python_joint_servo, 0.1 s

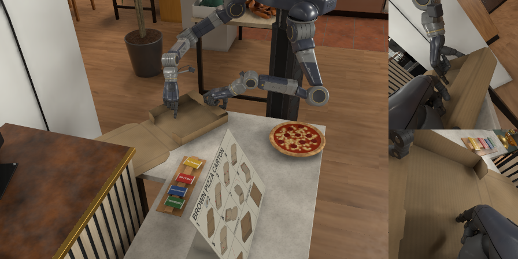R joints 34 58 -75 73 63 -66 -23, 564 -123 22, -5 -16 -99, 59 79 -15, 66, tips 16 -6 123, 14 105 124, 6 44 74, -10 40 66, -22 39 60. L joints 65 35 -102 111 32 -45 1, 442 25 46, 24 -21 -95, -66 69 -32, 29, tips 15 -17 106, 16 -78 107, 6 -43 75, -10 -40 66, -21 -39 59. Torso joints 520. Base. Camera 1433 1200 1121, -47 -63 -62, -78 63 -5
right.servo_j([0.599, 1.013, -1.308, 1.276, 1.093, -1.149, -0.393])
right.gripper.move(0.066)
right.move_thumb(0.016, -0.006, 0.123)
right.move_index(0.014, 0.105, 0.124)
right.move_middle(0.006, 0.044, 0.074)
right.move_ring(-0.010, 0.040, 0.066)
right.move_little(-0.022, 0.039, 0.060)
left.servo_j([1.137, 0.612, -1.785, 1.938, 0.563, -0.785, 0.020])
left.gripper.move(0.029)
left.move_thumb(0.015, -0.017, 0.106)
left.move_index(0.016, -0.078, 0.107)
left.move_middle(0.006, -0.043, 0.075)
left.move_ring(-0.010, -0.040, 0.066)
left.move_little(-0.021, -0.039, 0.059)
torso.move(0.520)
base.move(0.000, 0.000, 0.000)

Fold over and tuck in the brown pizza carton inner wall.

right.servo_j([0.592, 1.015, -1.313, 1.267, 1.089, -1.157, -0.386])
right.gripper.move(0.051)
right.move_thumb(0.017, -0.006, 0.123)
right.move_index(0.016, 0.099, 0.126)
right.move_ring(-0.010, 0.041, 0.066)
right.move_little(-0.021, 0.039, 0.059)
left.servo_j([1.103, 0.556, -1.753, 1.945, 0.442, -0.870, 0.087])
left.move_thumb(0.016, -0.016, 0.106)
left.move_index(0.016, -0.077, 0.109)
